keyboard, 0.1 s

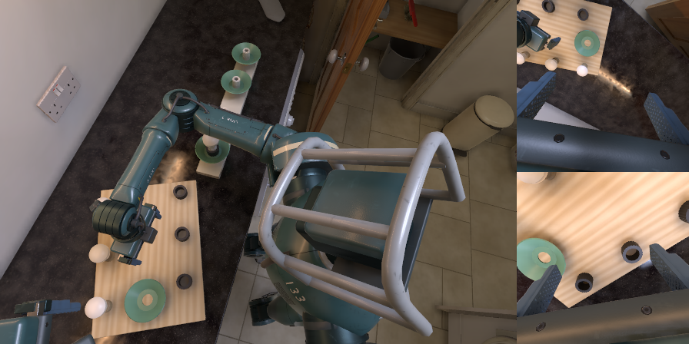R -234 755 126, -1 100 0, 28 1 96, 110. L -211 427 -80, 0 100 0, 13 0 -99, 110. Base. Camera 903, 6 92 39, 100 -7 0

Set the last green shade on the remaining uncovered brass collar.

R> a3 f3 s26 q2
